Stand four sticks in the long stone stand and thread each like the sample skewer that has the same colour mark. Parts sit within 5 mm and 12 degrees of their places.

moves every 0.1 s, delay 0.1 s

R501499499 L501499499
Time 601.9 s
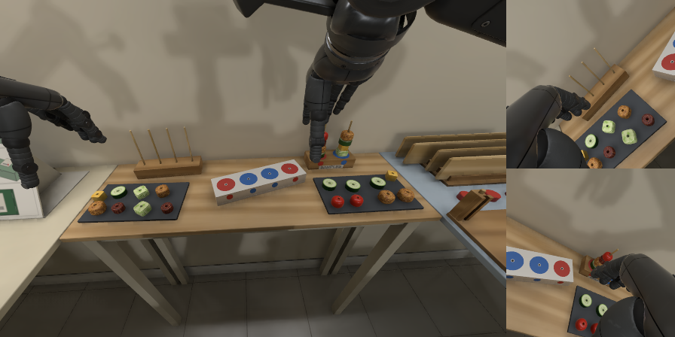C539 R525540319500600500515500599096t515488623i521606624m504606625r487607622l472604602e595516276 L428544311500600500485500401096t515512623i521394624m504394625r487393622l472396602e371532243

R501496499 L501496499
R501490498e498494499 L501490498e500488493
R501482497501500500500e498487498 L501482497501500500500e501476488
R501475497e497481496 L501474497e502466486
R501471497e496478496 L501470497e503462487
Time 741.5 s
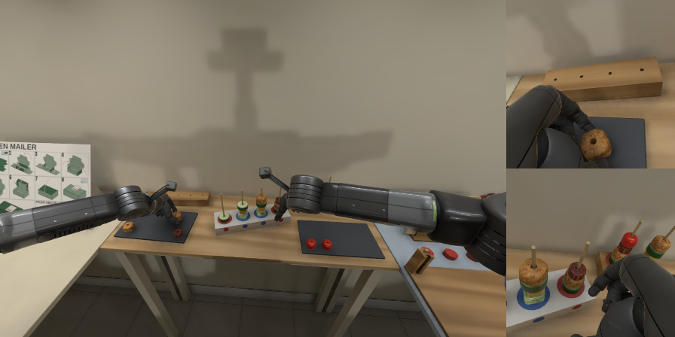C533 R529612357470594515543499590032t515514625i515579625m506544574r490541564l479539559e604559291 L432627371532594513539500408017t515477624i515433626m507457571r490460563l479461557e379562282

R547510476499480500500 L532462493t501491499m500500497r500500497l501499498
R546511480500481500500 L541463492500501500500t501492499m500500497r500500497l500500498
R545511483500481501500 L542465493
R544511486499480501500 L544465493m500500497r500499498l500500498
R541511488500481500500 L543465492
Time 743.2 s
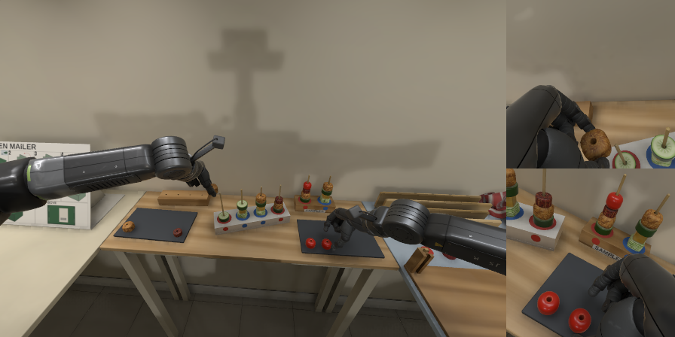C533 R560624345466594498496500600032t515514625i515579625m506544574r490541566l479539559e629562264 L469594366532594513538500408017t515477625i515433626m507456565r490458558l478459553e393549299

L499499499
R499499499
hold
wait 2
L507500501
L513500503
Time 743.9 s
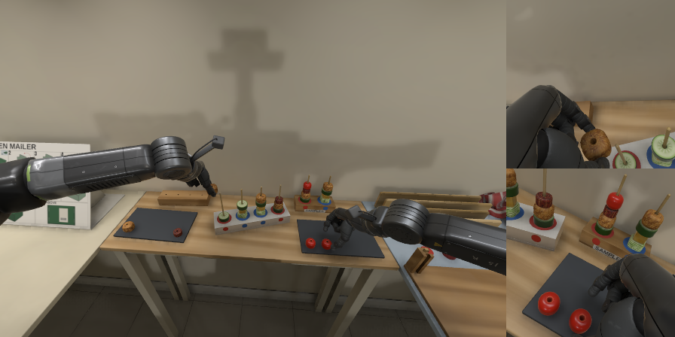C532 R560624345466594498496500600032t515514625i515579625m506544574r490541566l479539559e629562264 L470594366532594513538500408017t515477625i515433626m507456565r490458558l478459553e393549299

L515500503
L511500503
L506501501
L502503500
L500506499
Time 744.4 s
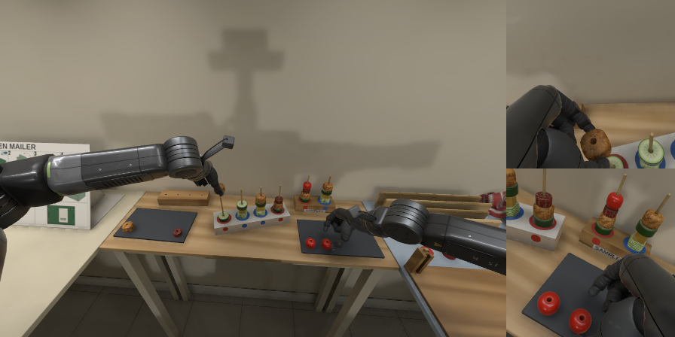C533 R560624345466594498496500600032t515514625i515579625m506544574r490541566l479539559e629562264 L474595368532594513538500408017t515477625i515433626m507456565r490458558l478459553e397549303

L500511499
L501522500
L501534501e503512504
L501546501e503517504
L500550501e505520505
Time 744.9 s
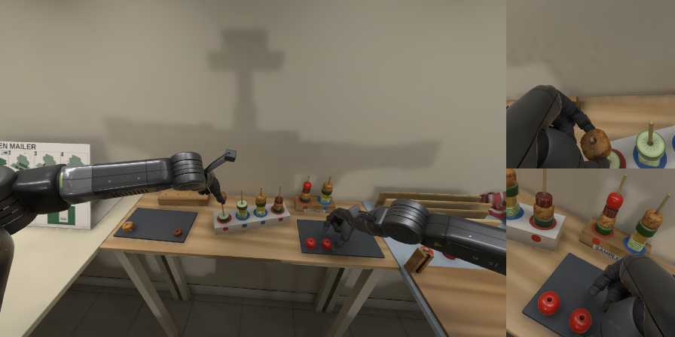C533 R560624345466594498496500600032t515514625i515579625m506544574r490541566l479539559e629562264 L475608368532594513538500408017t515477625i515433626m507456565r490458558l478459553e398554304

L500542501
L500528500
L500512499
L500503499
hold
